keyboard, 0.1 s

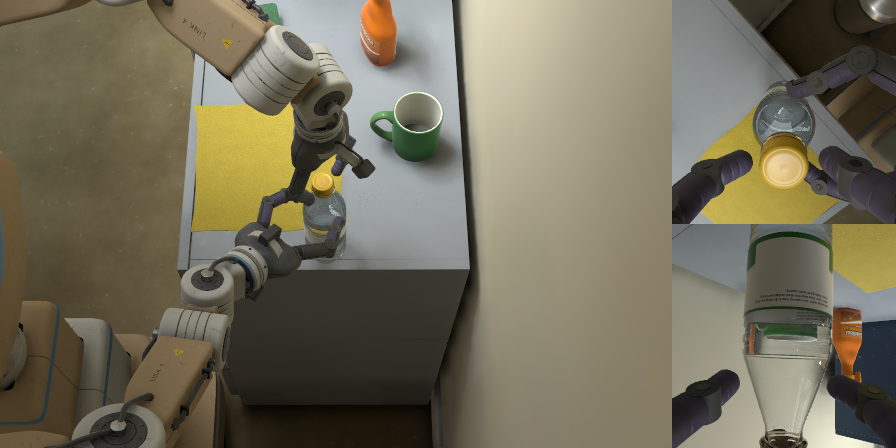R -42 1161 584, 56 40 73, -79 0 61, 56, tips 0 -37 146, 0 36 146. L -30 1105 599, 1 100 -1, -65 0 -76, 42, tips 0 31 146, 0 -28 146. Camera 1321, -1 90 44, 100 1 0

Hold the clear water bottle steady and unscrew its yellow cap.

R> d2 w4 x9 thumb 0 2 0 index 0 -3 0 L> r1 e2
